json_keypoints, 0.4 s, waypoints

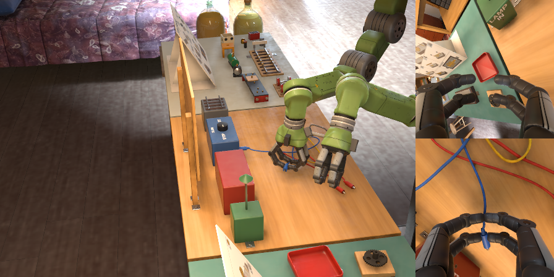R 493 90 39, 8 -1 -100, -82 57 -7, 0, tips 18 -7 130, 18 6 131, -18 11 129, -18 -12 129. L 476 381 171, 38 48 -79, -41 -68 -61, 28, tips 18 22 131, 18 -22 131, -18 -22 131, -18 22 131. Base. Camera 853 1419 970, -7 -85 -51, -99 12 -5
{"right": {"points": [483.3, 91.1, 158.9, 501.1, 84.0, 40.0, 484.8, 95.5, 38.6], "thumb": [18.3, -6.8, 130.4], "index": [18.4, 5.6, 130.6], "middle": [-18.4, 10.5, 128.6], "ring": [-18.4, -11.8, 129.3]}, "left": {"points": [429.9, 323.2, 265.5, 465.9, 364.6, 156.1, 485.4, 397.3, 185.4], "thumb": [18.4, 21.8, 131.0], "index": [18.4, -22.2, 130.8], "middle": [-18.4, -22.2, 130.8], "ring": [-18.4, 22.2, 130.8]}, "base": [0.0, 0.0, 0.000]}

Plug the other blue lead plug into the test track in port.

{"right": {"points": [453.0, -10.2, 191.1, 512.9, -28.2, 88.2, 501.6, -13.3, 81.0], "thumb": [18.3, 10.2, 117.3], "index": [18.4, -20.4, 109.7], "middle": [-18.4, -13.5, 112.6], "ring": [-18.4, 12.8, 111.6]}, "left": {"points": [429.5, 322.6, 265.8, 465.4, 364.2, 156.4, 484.9, 396.8, 185.7], "thumb": [18.4, 22.5, 130.9], "index": [18.4, -22.7, 130.8], "middle": [-18.4, -22.7, 130.8], "ring": [-18.4, 22.7, 130.8]}}
